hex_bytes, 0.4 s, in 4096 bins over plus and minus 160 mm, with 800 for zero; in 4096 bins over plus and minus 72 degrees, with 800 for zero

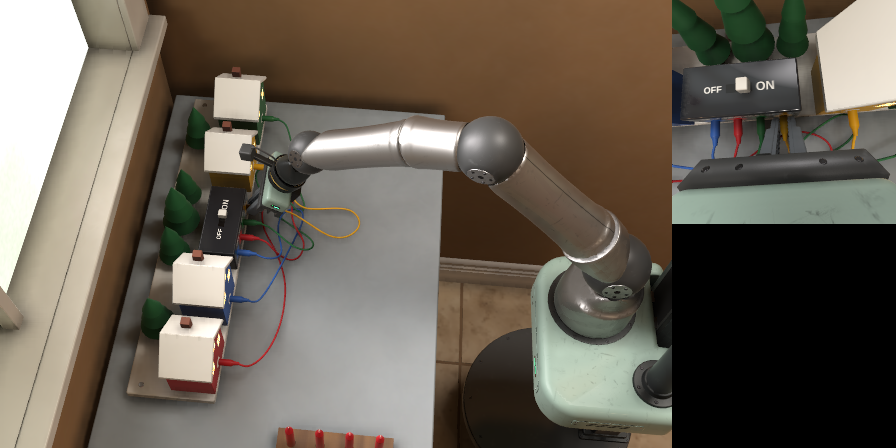R -161 1385 874, -51 86 5, 9 0 100, 11. Camera 1441, 0 86 51, 100 0 0

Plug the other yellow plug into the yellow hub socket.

7E47FF7F07FF7FB800C65
